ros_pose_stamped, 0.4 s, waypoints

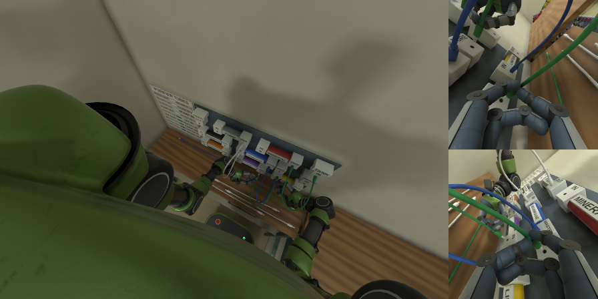R 443 -99 991, 37 91 -17, 52 -5 85, 0, tips 0 4 138, 12 17 146, -12 -21 98. L 447 12 878, 34 -92 -18, -59 -6 -81, 0, tips 0 -2 141, 12 -13 144, -12 20 99. Base. Camera 91 32 1795, 43 24 -87, 49 -87 0
right_pose: {position: {x: 0.4434, y: -0.0994, z: 0.9913}, orientation: {x: -0.336, y: -0.687, z: -0.643, w: 0.044}}
right_gripper: {position: 0.0000}
right_thumb: {thumb_x: 0.0000, thumb_y: 0.0044, thumb_z: 0.1383}
right_index: {index_x: 0.0115, index_y: 0.0170, index_z: 0.1463}
right_middle: {middle_x: -0.0115, middle_y: -0.0207, middle_z: 0.0981}
left_pose: {position: {x: 0.4466, y: 0.0121, z: 0.8778}, orientation: {x: 0.356, y: -0.682, z: 0.634, w: 0.080}}
left_gripper: {position: 0.0000}
left_thumb: {thumb_x: 0.0000, thumb_y: -0.0024, thumb_z: 0.1411}
left_index: {index_x: 0.0115, index_y: -0.0133, index_z: 0.1440}
left_middle: {middle_x: -0.0115, middle_y: 0.0201, middle_z: 0.0986}
base: {forward: 0.0000, left: 0.0000, turn_left: 0.000}

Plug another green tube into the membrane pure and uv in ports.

right_pose: {position: {x: 0.4623, y: -0.0998, z: 0.9916}, orientation: {x: -0.337, y: -0.687, z: -0.643, w: 0.043}}
right_thumb: {thumb_x: 0.0000, thumb_y: 0.0226, thumb_z: 0.1249}
right_index: {index_x: 0.0115, index_y: -0.0107, index_z: 0.1326}
right_middle: {middle_x: -0.0115, middle_y: -0.0218, middle_z: 0.0976}
left_pose: {position: {x: 0.4660, y: 0.0122, z: 0.8796}, orientation: {x: 0.360, y: -0.684, z: 0.628, w: 0.089}}
left_thumb: {thumb_x: 0.0000, thumb_y: -0.0234, thumb_z: 0.1263}
left_index: {index_x: 0.0115, index_y: 0.0096, index_z: 0.1327}
left_middle: {middle_x: -0.0115, middle_y: 0.0216, middle_z: 0.0977}
base: {forward: 0.0001, left: 0.0000, turn_left: 0.000}
